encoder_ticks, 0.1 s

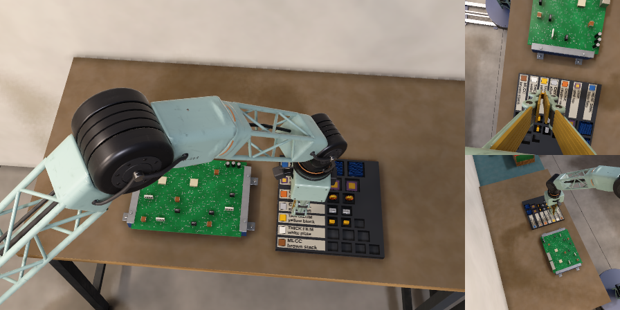R joints 59 49 83 0 50 31, 489 -763 956, -1 3 -100, 100 -1 -1, 7. Torso joints 153. Base. Camera -82 -637 2223, 49 4 -87, 7 -100 -1
2720,2604,2992,2053,2613,2402,7,153,0,0,2048

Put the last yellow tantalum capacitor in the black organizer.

2740,2642,2907,2047,2645,2387,0,153,0,0,2048
